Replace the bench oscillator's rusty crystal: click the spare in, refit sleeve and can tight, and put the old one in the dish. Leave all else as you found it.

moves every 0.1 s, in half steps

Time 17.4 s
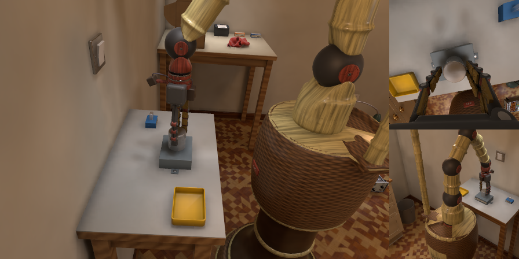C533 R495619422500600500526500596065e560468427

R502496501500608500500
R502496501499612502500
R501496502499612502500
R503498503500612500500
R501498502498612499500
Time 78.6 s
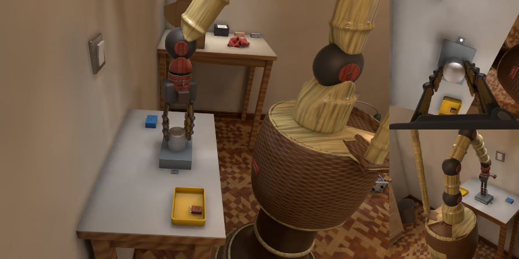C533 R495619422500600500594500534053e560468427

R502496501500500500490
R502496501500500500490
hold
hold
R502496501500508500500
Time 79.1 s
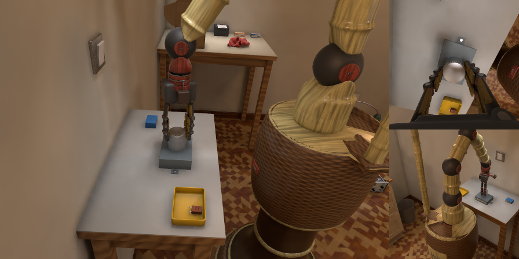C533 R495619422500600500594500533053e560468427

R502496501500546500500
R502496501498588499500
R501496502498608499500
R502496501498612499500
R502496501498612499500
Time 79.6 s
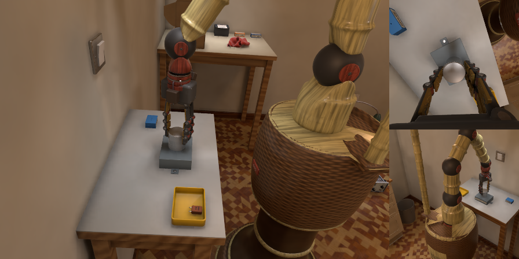C533 R495619422500600501592500460053e560468427

R502496501498612501500
R501496502498610501500
R501496502498610501500
R501496502498612501500
R501496502498612501500
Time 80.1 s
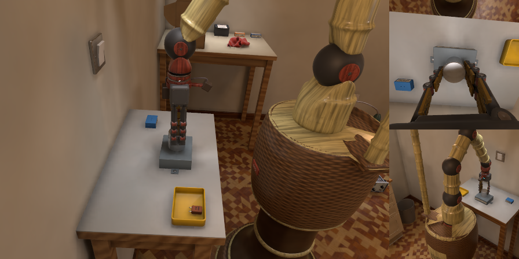C533 R495620422501600500501500400053e560468427

R501496502498612501500
R501496502498612501500
R501496502499612502500
R501496502499612502500
R501496502499612502500
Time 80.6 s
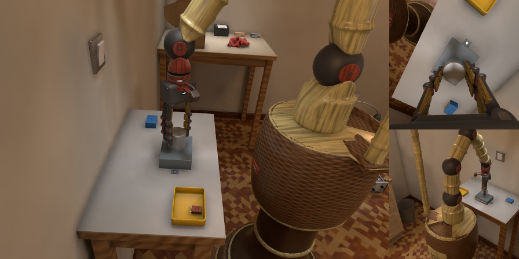C533 R495620422501600500414501450053e560468427

R501496502499610502500
R501496502499610502500
R501496502499612502500
R501496502499612502500
R501496502499604502500
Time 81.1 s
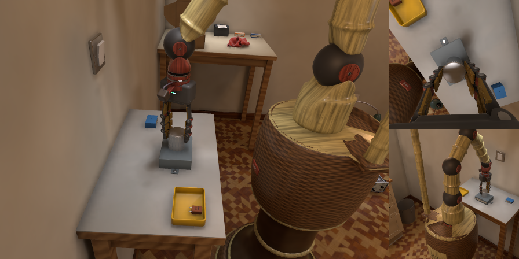C533 R495620422501600500413501549053e560468427

R501496502499564502500
R501496502499524502500
hold
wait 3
R503494503
hold
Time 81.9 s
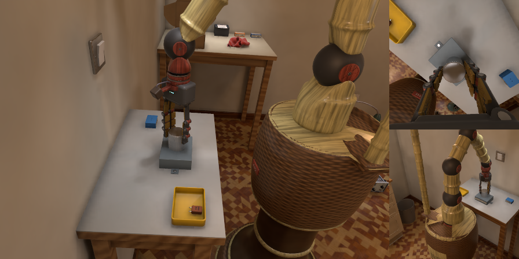C533 R495620422501600500424501565053e560468428

hold
R503494503501500502512
hold
hold
hold
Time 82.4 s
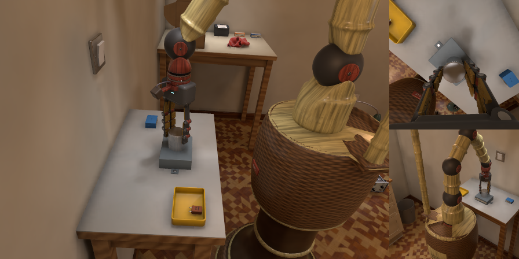C533 R495620422501600500424500565054e560468427

hold
hold
hold
hold
R502498501500474500500
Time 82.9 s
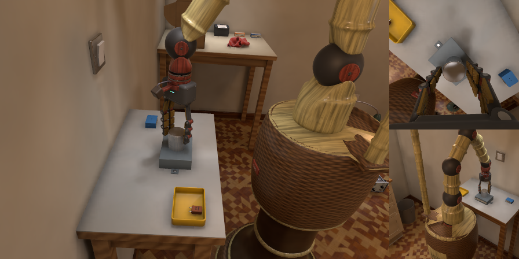C533 R495619422500600500424500565065e560468427

R504496501500430500500
R503496503500400500500
R501498502500390500500
R501498502500388500500
R501498502500388500500
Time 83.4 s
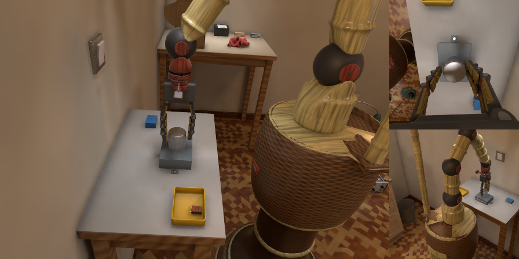C533 R495619422500600500400500495065e560468427

R501496502500388500500
R502496501502388501500
R502496501502390501500
R504498501500390500500
R501498502500388500500
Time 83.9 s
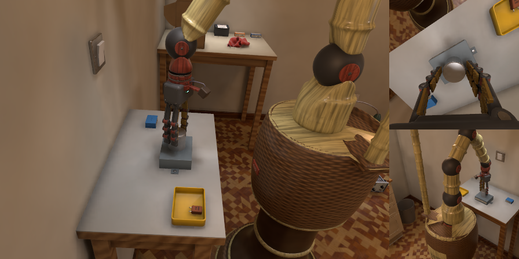C533 R495619422500600500455500411065e561468427

R501498502500388500500
R501496502502388501500
R501496502502390501500
R501498502500390500500
R501498502500388500500
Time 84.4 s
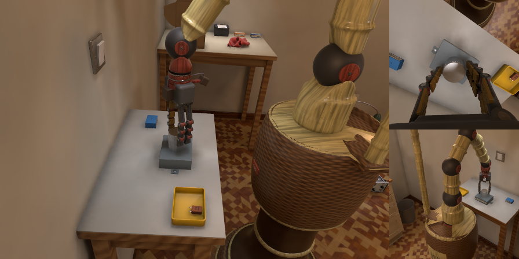C533 R495619422500600500563500422065e560468428

R501496502500388500500
R502496501502388501500
R502498501502388501500
R502498501500390500500
R501496502500414500500
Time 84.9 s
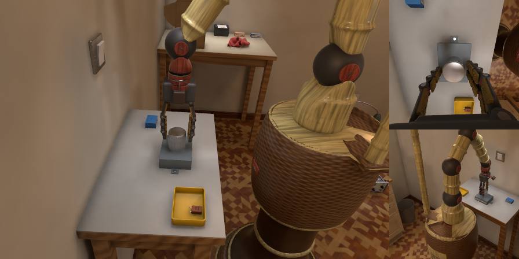C533 R495619422500600500599500516065e560468427

R501496502500458500500
hold
hold
R501498502500500500460
R501498502500500500460
R501496502499502502460
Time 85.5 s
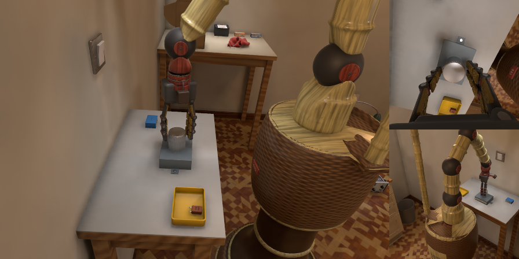C533 R495619422501600500594499534065e560468427

R502496501
R504496501500500500460
R504498501500500500460
R503498503500500500490
R503498503500500500490
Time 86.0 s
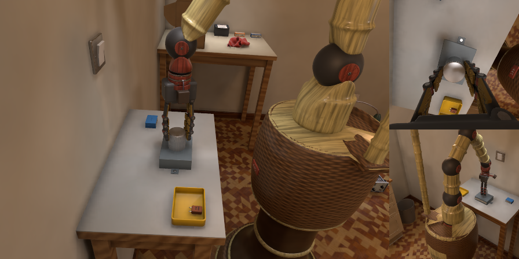C533 R495619422500600500594500533053e561468427

R503498503500500500490e482500497
Re482500497
R503498503500524500500
R503498503498566499500
R503498503498598499500
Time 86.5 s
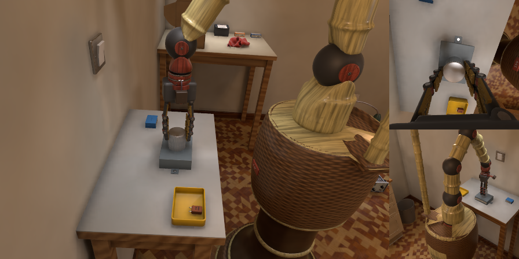C533 R495619422500600500599500512053e560467427

R504498501498608499500
R504498501498608499500
R504498501498608499500
R503498503498610499500
R503498503498610499500
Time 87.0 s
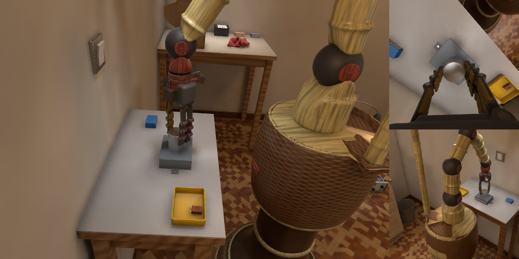C533 R495619422500600501563501422052e560467427

R503498503498608499500
R503498503498608499500
R503498503498610501500
R501498502498610501500
R501498502498608501500
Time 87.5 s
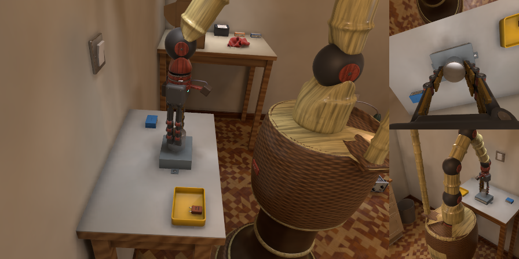C533 R495619422500600501467501406052e560467427

R501498502498608501500
R501498502498608501500
R503498503498608501500
R503498503497608503500
R503498503499608504500
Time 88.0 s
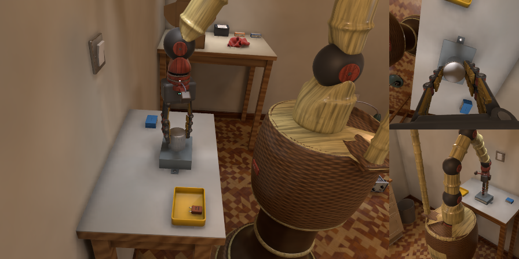C533 R495619422501600500402501478053e559468427

R503498503499602502500
R503498503499592502500
R503498503499576502500
R503498503499560502500
R501498502499542502500
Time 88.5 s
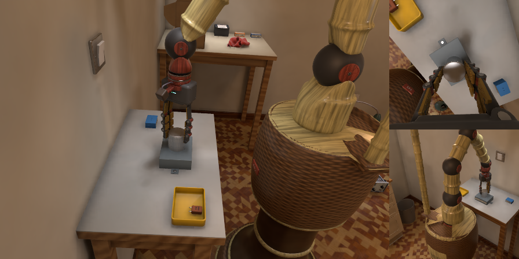C533 R495620422500600500414500552053e560467428

hold
hold
R505498505
hold
R505498505502504501514
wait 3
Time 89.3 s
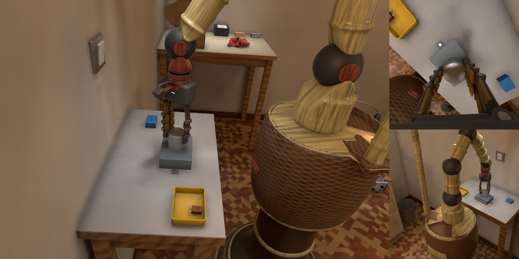C533 R495620421500600499419500558052e560467428

hold
hold
R500496500500502500500
hold
R499490502
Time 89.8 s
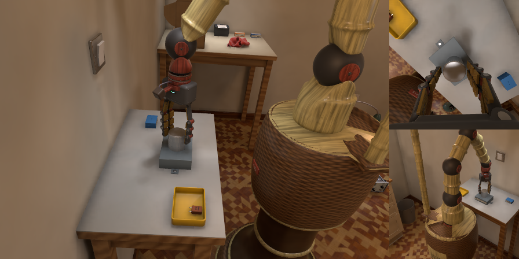C533 R495620422500600500420500560067e560468427

R501476502
R503456503
R504438501
R508422502500500500523
R516410500
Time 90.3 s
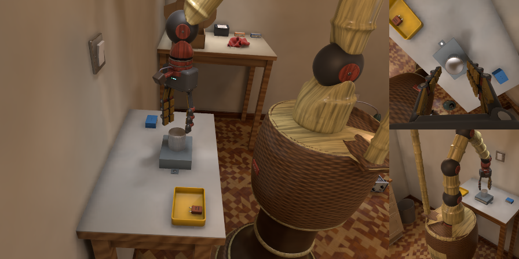C533 R496607422500600500420500560067e569462428

R533418501
R551442501
R559468504
R559486504
R549496503
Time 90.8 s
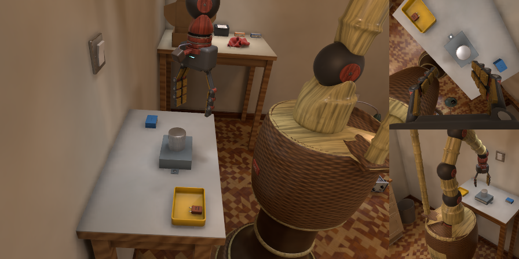C533 R508594422499600500420499560090e587456430

R533500501
R518498501
hold
hold
hold
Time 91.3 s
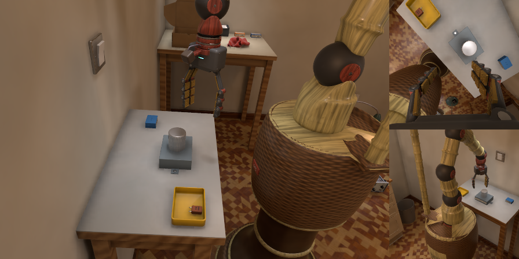C533 R513594422500600500420500560090e591456430

hold
hold
hold
hold
hold
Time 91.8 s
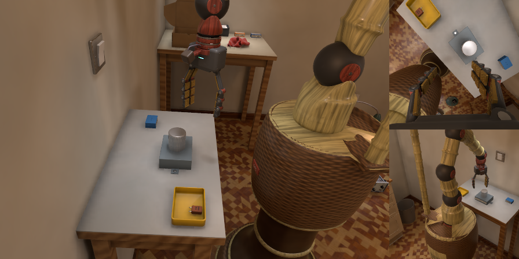C533 R513594422500600500420500560090e591456430

hold
hold
hold
hold
hold
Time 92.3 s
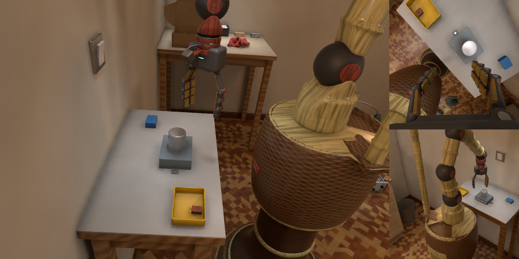C533 R513594422500600500420500560090e591456430

done
